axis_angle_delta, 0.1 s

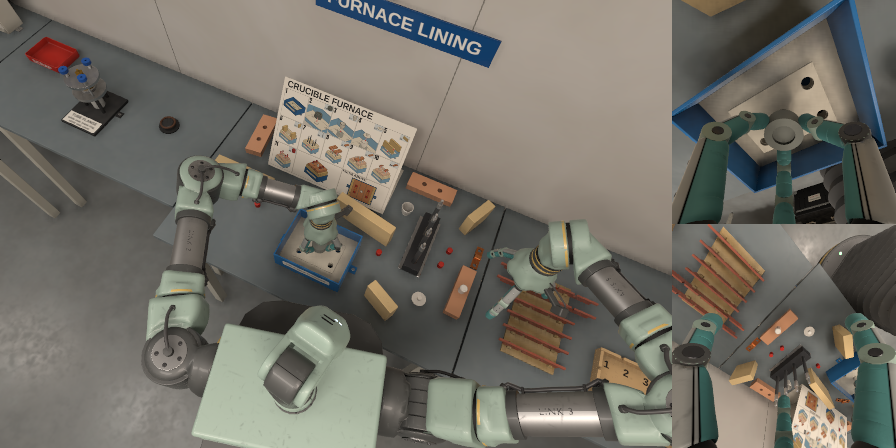R 336 -412 1091, 0 0 -100, 0 100 0, 142, tips 0 -82 147, 71 41 147, -71 41 147. L 452 39 856, 0 0 -100, -25 -97 0, 38, tips 0 27 146, 24 -13 146, -24 -14 146. Base. Camera -28 -37 1953, 45 3 -89, 19 -98 6

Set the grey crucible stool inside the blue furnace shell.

right position: 0.0 0.0 0.0; rotation: -0.62 -0.78 -0.09 0.1
left position: 0.0 0.0 -0.3; rotation: -0.92 -0.39 0.04 0.3; gripper: 2.4; thumb: 0.0 -0.9 -0.3; index: -1.3 0.7 -0.5; middle: 1.3 0.7 -0.5
base: 0.0 0.0 0.0
